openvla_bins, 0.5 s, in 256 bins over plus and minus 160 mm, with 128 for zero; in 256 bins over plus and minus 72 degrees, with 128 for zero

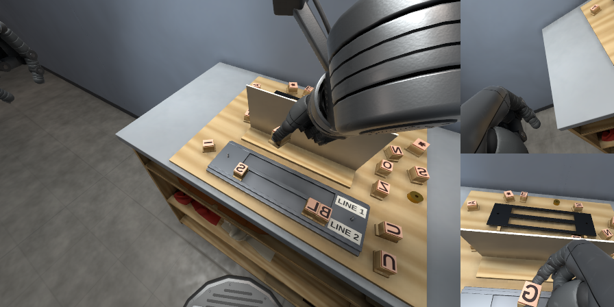R 98 -39 333, -37 35 86, 76 -42 50, 14, tips 15 27 124, 15 67 125, 7 45 62, -10 43 56, -22 41 51. L -352 -115 314, 2 63 77, -29 74 -60, 25, tips 15 -19 124, 15 -75 125, 6 -43 74, -10 -40 66, -21 -39 59. Base. Head 7 42. Camera 1271, -2 -63 -77

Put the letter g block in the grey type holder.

92 171 176 128 109 111 0 128 128 128 128 128 128 128 128 128 128 128 128 128 128 128 128 128 128 128 128 128 67 128 128 128 128 128 128 128 128 128 128 128 128 128 128 128 128 128 128 128 128
